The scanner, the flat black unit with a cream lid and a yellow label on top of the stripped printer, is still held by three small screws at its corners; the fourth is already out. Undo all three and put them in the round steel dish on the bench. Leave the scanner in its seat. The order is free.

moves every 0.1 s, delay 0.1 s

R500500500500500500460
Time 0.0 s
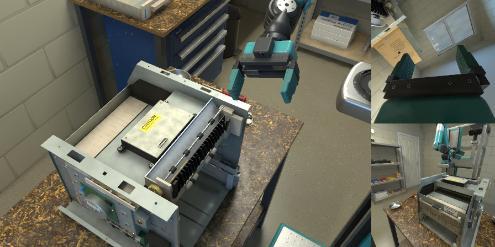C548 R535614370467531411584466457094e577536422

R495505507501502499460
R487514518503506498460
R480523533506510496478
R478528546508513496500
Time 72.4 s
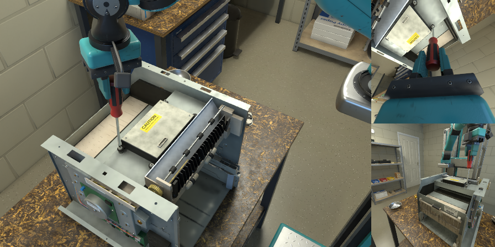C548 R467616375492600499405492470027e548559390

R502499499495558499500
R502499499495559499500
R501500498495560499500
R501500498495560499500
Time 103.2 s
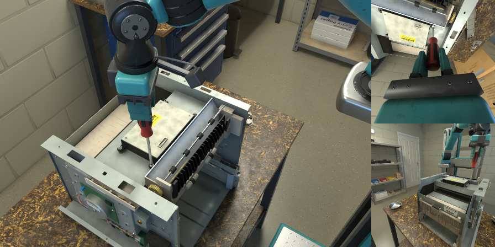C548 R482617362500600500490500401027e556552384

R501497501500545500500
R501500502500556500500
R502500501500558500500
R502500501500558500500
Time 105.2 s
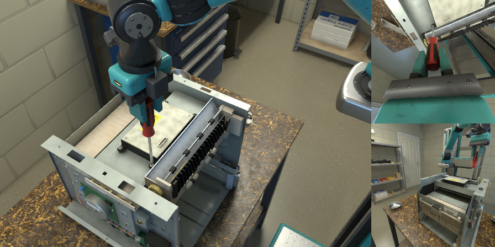C548 R483616361500600500582500557027e556551384

R498500500500560501500
R498500500500559500500
R498500501500558500500
R499500501500559500500
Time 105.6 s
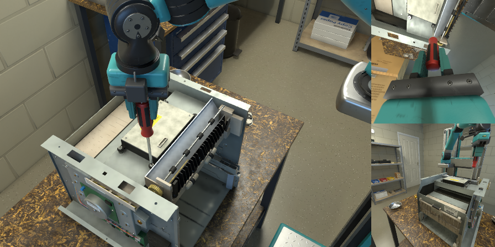C548 R482616361500600500597500475027e556552384

R499499501500555500500
R499499501500535500500
R500500501500514500500
R500501500
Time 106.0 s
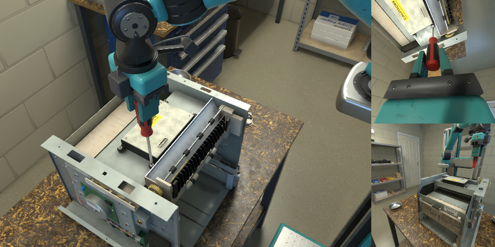C548 R482616362500600500564500423027e555552384

R500503500
R500504500500500500500
R500504500
hold
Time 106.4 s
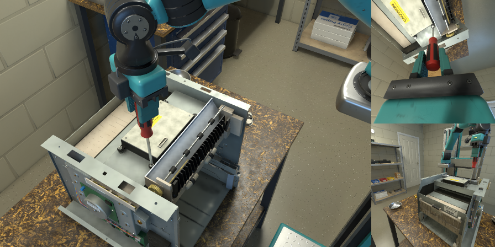C548 R482617362500600500563500423027e555552384

hold
R501503499500477500500
R502503498500453500500
R502503498500441500500
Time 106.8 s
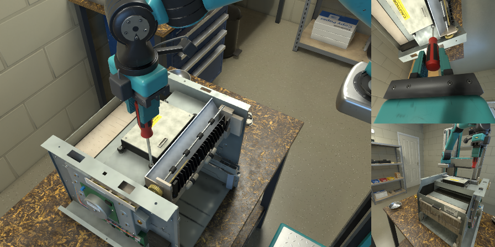C548 R482617361500600501584501446027e556552383

R502503499499440500500
R502503500499441499500
R502503500500440499500
R502503500500440499500
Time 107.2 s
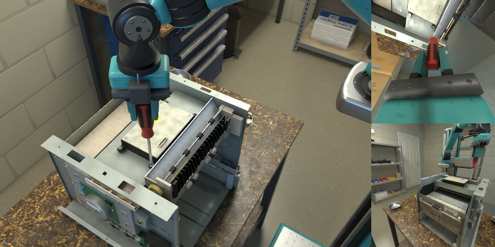C548 R483617361500600500596500526027e556551383

R502503500500440500500
R502503501500440499500
R501503501500440499500
R501503502499439499500
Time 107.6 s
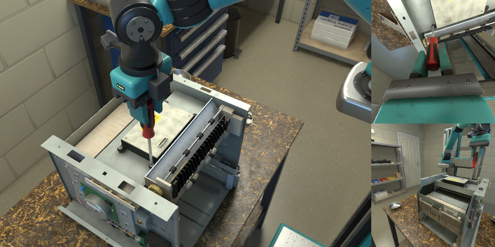C548 R484617361500600501544500590027e557551384

R501503502499439500500
R501503501500440500500
R500503501500439500500
R500503502500440500500
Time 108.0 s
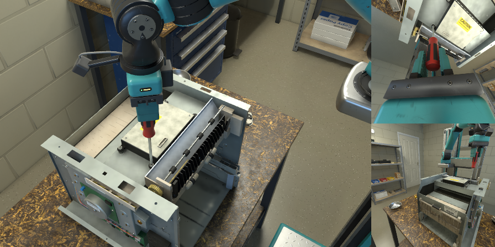C548 R484617362500600500463500593027e557550384

R499503502500439500500
R499503501500440500500
R498503501500441499500
R498503501500441500500
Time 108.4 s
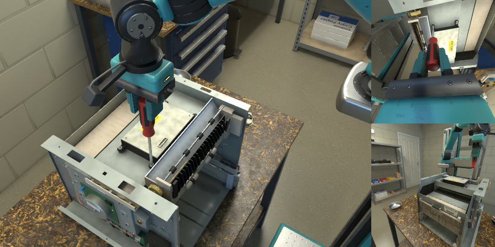C548 R483617363500600500406500533027e557551384

R498503501500439500500
R498503500500439500500
R498503499500439500500
R498503499500441500500
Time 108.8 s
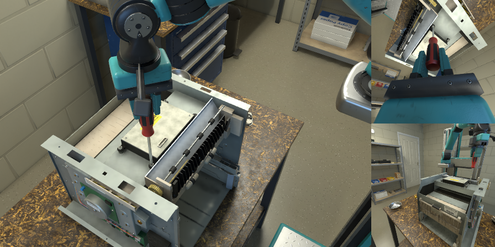C548 R483617363500600500413500450027e556551384

R499503499500441500500
R498503499500440500500
R499503499500443500500
R499503499500463499500
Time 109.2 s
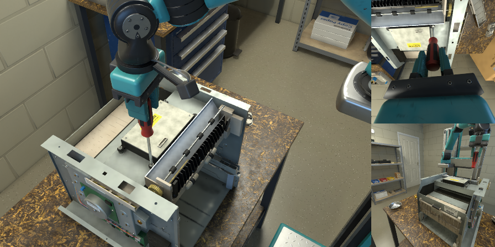C548 R482617363500600500477500403027e556552384

hold
R500503500500497500500
hold
hold
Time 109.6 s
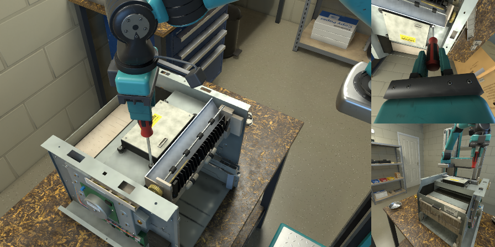C548 R482617362500600500490500401027e556552384

R500499500
R500496500500503500500
R501495501500523500500
R501497501500545500500
R501500501500557500500
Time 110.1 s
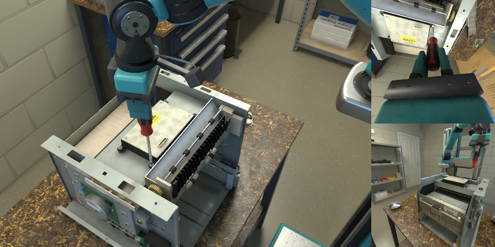C548 R482616363500600500469500405027e556551384

R502501501500559500500
R502500501500560500500
R502499501500559500500
R502500500500558500500
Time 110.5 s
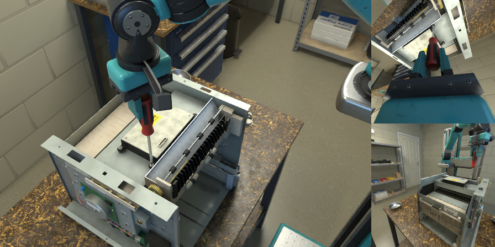C548 R483616363500600500408500460027e556551385

R502500499500559500500
R502500499500560500500
R502499499500558500500
R502499499500558500500
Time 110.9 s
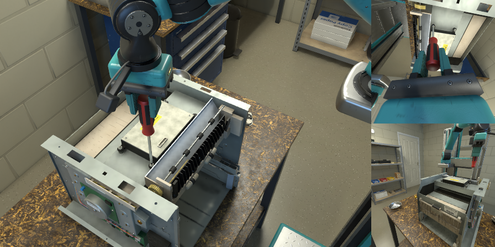C548 R484616363500600500409500541027e557550385

R501500498500560500500
R501500498500558500500
R500500498500559500500
R500499498500560500500
